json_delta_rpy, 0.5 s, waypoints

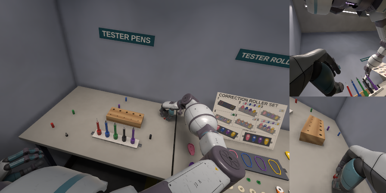R 851 -340 863, 3 7 -100, 50 87 8, 12, tips 21 35 153, 23 81 155, 9 54 93. L 293 177 966, 78 -57 -26, -21 15 -96, 30, tips 22 -33 154, 30 -83 155, 6 -84 154. Base. Camera 74 -304 1598, 79 13 -60, 23 -97 8

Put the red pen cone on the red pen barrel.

{"right": {"position": {"x": -0.1, "y": 0.1, "z": -0.2}, "rotation": {"roll": -0.1, "pitch": -0.1, "yaw": 0.0}, "grip": 0.04, "thumb": {"thumb_x": 0.0, "thumb_y": 5.2, "thumb_z": 0.0}, "index": {"index_x": 1.0, "index_y": -5.0, "index_z": 0.0}, "middle": {"middle_x": 0.0, "middle_y": 0.1, "middle_z": 0.2}}, "left": {"position": {"x": -0.1, "y": 0.1, "z": 0.1}, "thumb": {"thumb_x": 0.1, "thumb_y": 0.0, "thumb_z": 0.0}, "index": {"index_x": 0.0, "index_y": -0.3, "index_z": -0.3}, "middle": {"middle_x": -0.5, "middle_y": 0.0, "middle_z": 0.0}}, "base": {"forward": -0.1, "left": -0.1, "turn_left": 0.0}}
